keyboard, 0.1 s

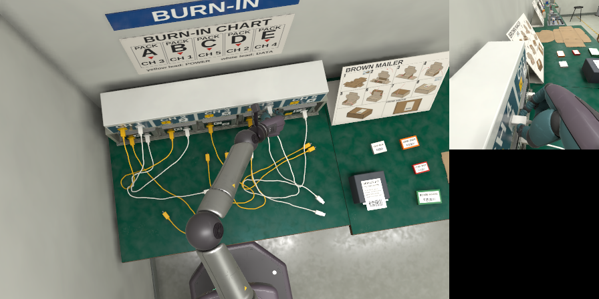R 173 1378 405, -8 77 64, 100 8 2, 3, tips 11 35 123, 16 62 126, 7 45 62, -10 43 56, -22 41 51. Base. Camera 1581, 0 98 19, 100 0 0

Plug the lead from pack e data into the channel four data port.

> d1 r6 s7 z6 thumb 0 -3 0 index -1 2 0
